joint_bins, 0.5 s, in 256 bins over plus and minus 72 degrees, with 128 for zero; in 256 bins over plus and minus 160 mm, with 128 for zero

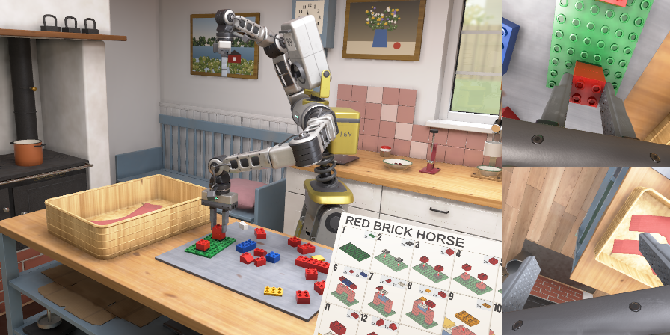R joints 156 4 -131 60 -22 106 -141, 398 -64 536, 0 0 -100, 0 100 0, 110. L joints 73 71 -91 101 81 -74 -89, 406 372 59, 0 0 -100, 86 -51 0, 30. Torso joints 467. Base. Camera 393 1793 618, -6 -97 -24, -100 5 3

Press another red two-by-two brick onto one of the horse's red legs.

128 128 128 129 128 128 128 255 128 129 128 129 127 129 129 149 128 128 128 128
